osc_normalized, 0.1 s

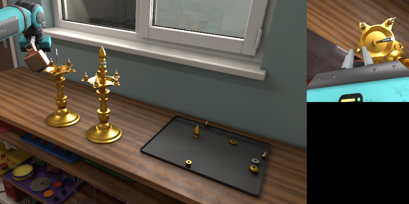R 506 21 289, 38 14 -92, 34 -94 0, 27. Base. Camera -474 -572 622, 90 9 -42, 13 -99 6

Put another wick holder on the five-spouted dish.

[-0.066, -0.068, 0.004, 0.000, 0.002, -0.014, 0.51, 0.000, 0.000, 0.000]
